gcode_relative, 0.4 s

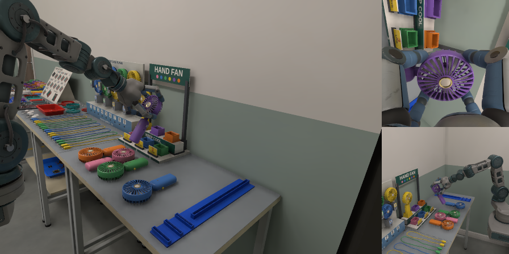R 656 -11 251, 82 -1 -57, 44 -62 65, 88, tips 0 -53 157, 54 0 157, 0 54 157, -53 0 157. Base. Camera 91 -762 464, 70 65 -30, 69 -72 7

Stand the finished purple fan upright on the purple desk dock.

G91 G1 X61.9 Y77.6 Z37.9 A-0.4 B-24.6 C0.5 S73.0
